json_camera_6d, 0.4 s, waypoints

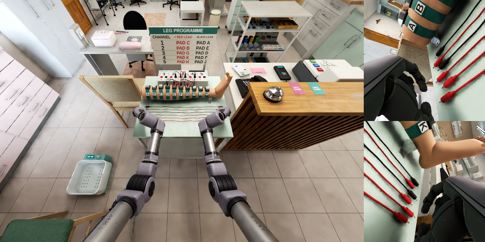R 282 -19 823, 50 43 75, 22 -90 37, 7, tips 15 31 108, 22 62 110, 5 43 75, -11 40 66, -27 38 60. L -284 -18 824, -50 43 75, 22 90 -37, 8, tips 16 -30 108, 22 -63 109, 5 -43 75, -11 -40 66, -27 -37 60. Base. Head 0 60. Camera 1579, 0 -50 -87
{"right": {"position": [0.282, -0.019, 0.823], "rotation": [-0.838, 0.024, 0.545, 0.215, -0.903, 0.371], "gripper": 0.007, "thumb": [0.015, 0.031, 0.108], "index": [0.022, 0.062, 0.110], "middle": [0.005, 0.043, 0.075], "ring": [-0.011, 0.040, 0.066], "little": [-0.027, 0.038, 0.060]}, "left": {"position": [-0.284, -0.018, 0.824], "rotation": [0.836, 0.016, 0.549, 0.225, 0.902, -0.369], "gripper": 0.008, "thumb": [0.016, -0.030, 0.108], "index": [0.022, -0.063, 0.109], "middle": [0.005, -0.043, 0.075], "ring": [-0.011, -0.040, 0.066], "little": [-0.027, -0.037, 0.060]}, "base": [0.000, 0.000, 0.000], "head": [0.002, 1.048]}

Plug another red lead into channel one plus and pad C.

{"right": {"position": [0.283, -0.018, 0.829], "rotation": [-0.794, 0.058, 0.605, 0.204, -0.912, 0.356], "gripper": 0.007, "thumb": [0.015, 0.030, 0.108], "index": [0.022, 0.062, 0.110], "middle": [0.005, 0.043, 0.074], "ring": [-0.011, 0.041, 0.066], "little": [-0.027, 0.037, 0.059]}, "left": {"position": [-0.285, -0.017, 0.830], "rotation": [0.793, 0.050, 0.607, 0.213, 0.911, -0.353], "gripper": 0.009, "thumb": [0.016, -0.030, 0.108], "index": [0.022, -0.064, 0.109], "middle": [0.005, -0.043, 0.075], "ring": [-0.012, -0.040, 0.067], "little": [-0.027, -0.037, 0.060]}, "base": [0.001, 0.000, 0.000], "head": [0.005, 1.048]}
